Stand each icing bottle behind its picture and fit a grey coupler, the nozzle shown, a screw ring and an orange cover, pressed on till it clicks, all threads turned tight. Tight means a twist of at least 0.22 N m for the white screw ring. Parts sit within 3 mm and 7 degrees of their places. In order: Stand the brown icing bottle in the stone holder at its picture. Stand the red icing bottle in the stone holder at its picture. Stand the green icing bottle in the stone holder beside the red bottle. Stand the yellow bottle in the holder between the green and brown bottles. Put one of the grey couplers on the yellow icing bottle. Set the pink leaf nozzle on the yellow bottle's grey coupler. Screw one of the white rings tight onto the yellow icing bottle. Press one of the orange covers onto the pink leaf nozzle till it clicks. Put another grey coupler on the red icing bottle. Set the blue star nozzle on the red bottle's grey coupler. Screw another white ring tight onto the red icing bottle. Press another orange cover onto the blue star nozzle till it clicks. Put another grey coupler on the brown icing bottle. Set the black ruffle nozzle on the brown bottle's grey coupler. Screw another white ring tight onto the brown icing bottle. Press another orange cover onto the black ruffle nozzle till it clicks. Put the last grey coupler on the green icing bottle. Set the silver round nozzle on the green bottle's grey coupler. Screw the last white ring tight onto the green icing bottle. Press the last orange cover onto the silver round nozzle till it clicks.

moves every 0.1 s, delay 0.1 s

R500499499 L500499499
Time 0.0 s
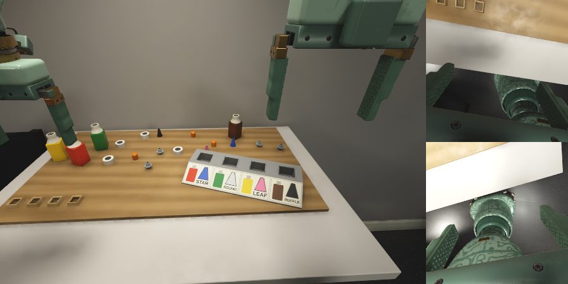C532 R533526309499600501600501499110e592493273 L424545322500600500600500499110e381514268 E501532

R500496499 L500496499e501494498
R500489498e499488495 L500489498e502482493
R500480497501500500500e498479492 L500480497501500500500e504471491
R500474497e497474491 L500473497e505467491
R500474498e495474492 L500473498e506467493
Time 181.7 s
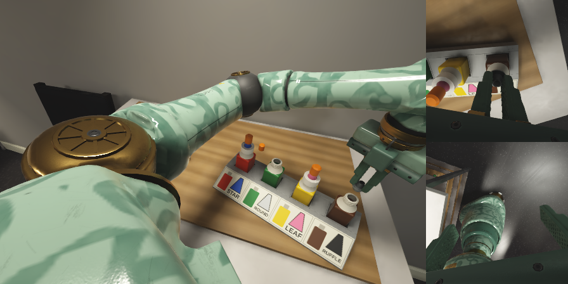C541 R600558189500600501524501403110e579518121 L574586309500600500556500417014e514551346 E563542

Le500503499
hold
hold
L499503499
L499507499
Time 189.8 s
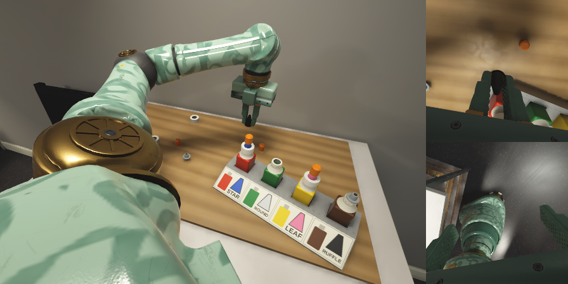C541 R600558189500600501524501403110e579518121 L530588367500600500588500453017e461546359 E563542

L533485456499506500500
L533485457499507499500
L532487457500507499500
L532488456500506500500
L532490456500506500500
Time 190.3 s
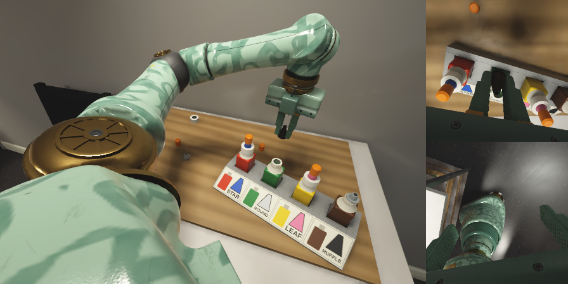C541 R600558189500600501524501403110e579518121 L547580343500600501582500443017e482544359 E563542

L533491456499506500500
L533494456499506499500e545498487
L533497457500506499500e544501484
L532504457500507499500e543505481
L530511459500506499500e539509479
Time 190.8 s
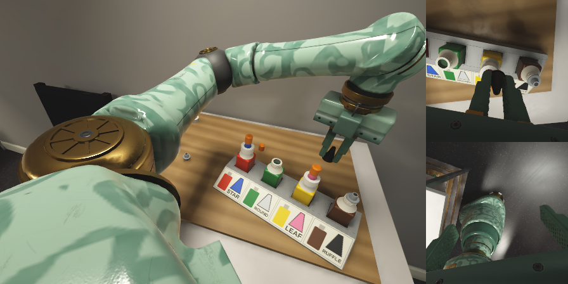C541 R600558189500600501524501403110e579518121 L565577319500600501575501434017e506543351 E563542

L521519470499505500500e527516483
L512522484499504500500
L504516494
hold
hold
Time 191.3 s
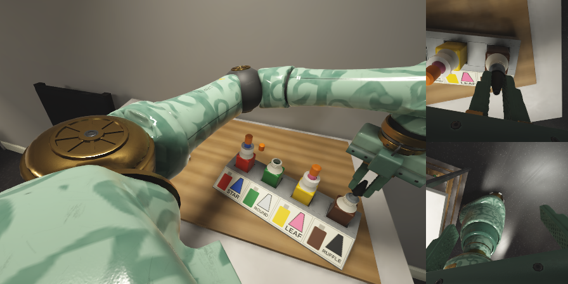C541 R600558189500600501524501403110e579518121 L573586308500600500570500428017e514549346 E563542

hold
L499503501
L499506501
L499509500
L499509500
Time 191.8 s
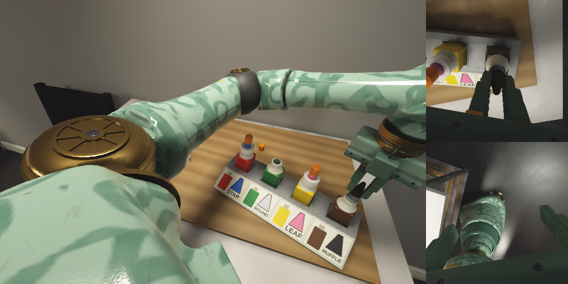C541 R600558189500600501524501403110e579518121 L573588308500600500570500429017e513551346 E563542

L500508500
L500506500
hold
hold
L499500499500500500515
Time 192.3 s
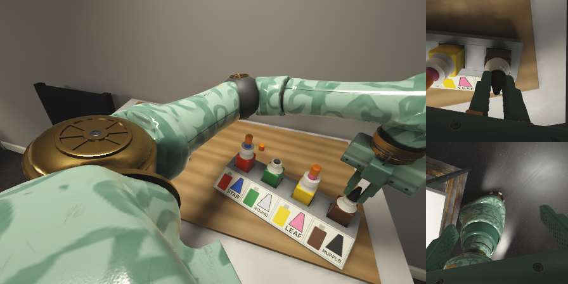C541 R600558189500600501524501403110e579518121 L573591309500600500570500429017e513553346 E563542

hold
L500499500
hold
hold
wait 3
L499487500500500500519
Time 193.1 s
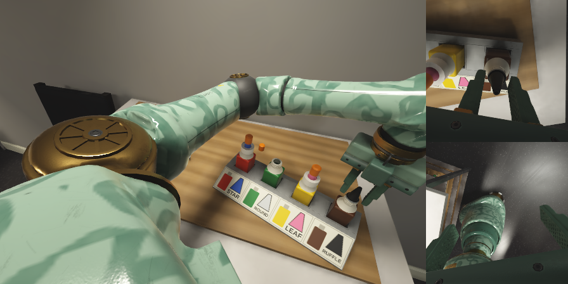C541 R600558189500600501524501403110e579518121 L573591308500600500570500429032e513553346 E563542

L497473502
L488468513500498500500e489478510
L477470525500497500500e475481517
L469479536500495500500e464486520
L465490541500493500500e456493520
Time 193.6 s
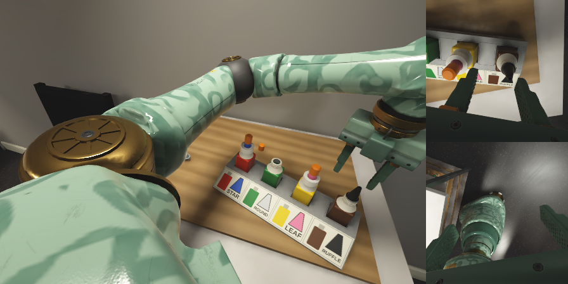C541 R600558189500600501524501403110e579518121 L567577316500600500572500431051e504543352 E563542

L463498542500492500500e452500518
L463503542500492501500
L463506542500492501500
L463507542500492501500
L463508541500492501500
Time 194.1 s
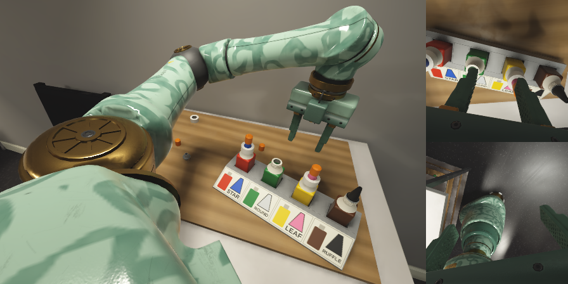C541 R600558189500600501524501403110e579518121 L548578339500600500581499442051e478543359 E563542

L464509541500492500500
L464510541501493500500
L464511541501493501500
L464512541500492501500
L465512540500492500500
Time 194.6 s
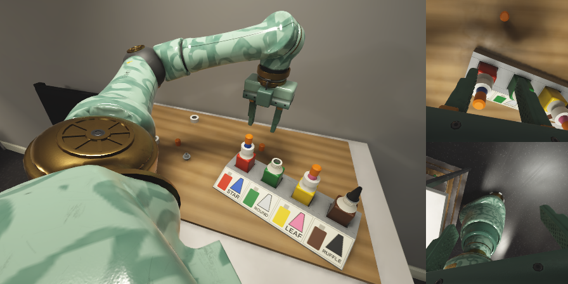C541 R600558189500600501524501403110e579518121 L528583361500600500589500454051e455542358 E563542

L464513541501492500500
L464513540501493500500
L465514539500493500500
L466515540500492500500
L466516540500492500500
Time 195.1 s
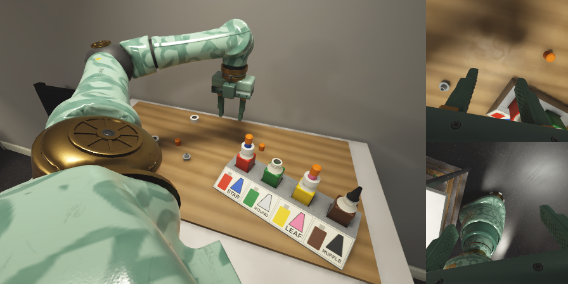C541 R600558189500600501524501403110e579518121 L510591383500600499594499467051e442539354 E563542

L466516539501492500500
L466517539501492500500
L466518539501492500500
L466520538500493500500
L468521537500493500500
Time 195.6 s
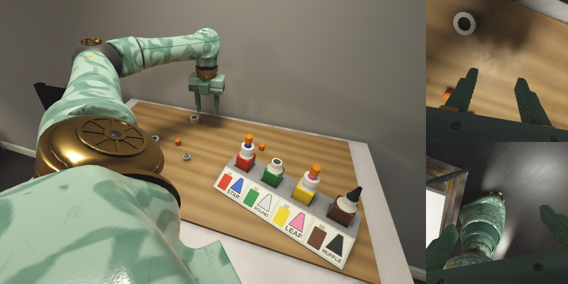C541 R600558189500600501524501403110e579518121 L491601405501600500598499482051e440539354 E563542

L476521529501494501500
L484518520501495501500
L492511510
hold
hold
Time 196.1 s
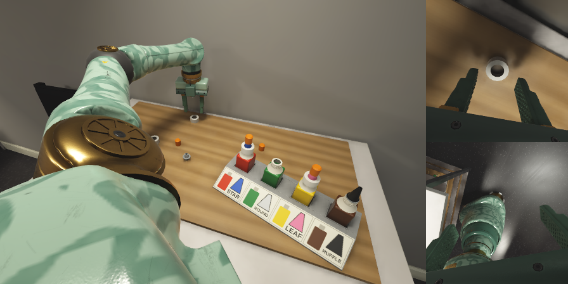C541 R600558189500600501524501403110e579518121 L481609417500600500599500490051e444542355 E563542

hold
hold
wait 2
L501500500
hold
hold
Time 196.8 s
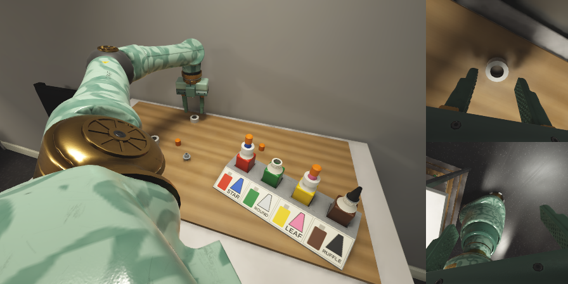C541 R600558189500600501524501403110e579518121 L482609417500600500599500490051e444542355 E563542

hold
L499512499
L499523499
L499523499
L499515500
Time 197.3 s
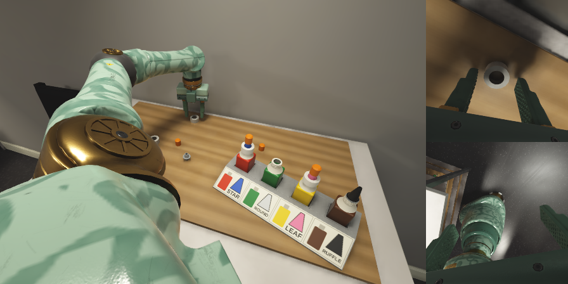C541 R600558189500600501524501403110e579518121 L481617416500600500599500490051e446544355 E563542

L499507500
hold
hold
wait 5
L500499500500500500476
hold
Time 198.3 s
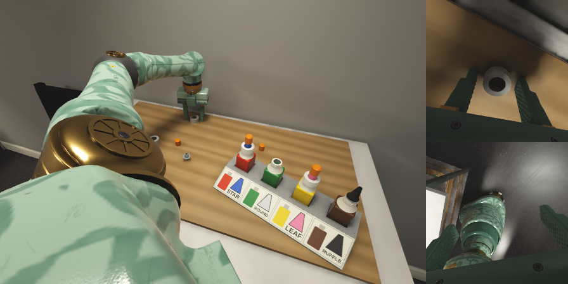C541 R600558189500600501524501403110e579518121 L481619416500600500599500490049e446545356 E563542

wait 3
L499500499500500500492
hold
hold
L500500500
L502494498
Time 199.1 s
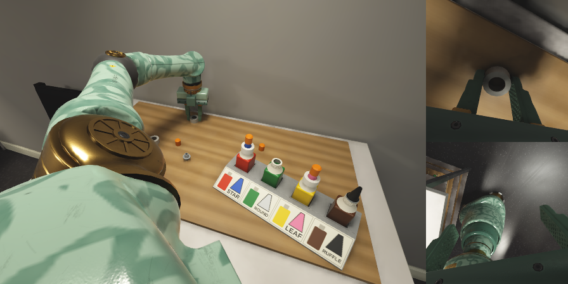C541 R600558189500600501524501403110e579518121 L481619416500600500599500490034e446545356 E563542

L504483495
L511475486
L522472474
L529473466
L531475463
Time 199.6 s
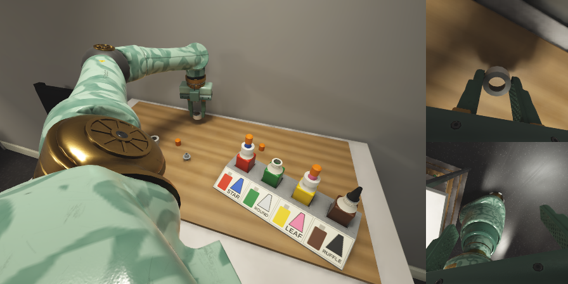C541 R600558189500600501524501403110e579518121 L488608408500600501599501490034e441540354 E563542

L532477462
L533479462
L534480461
L535481460
L535482461
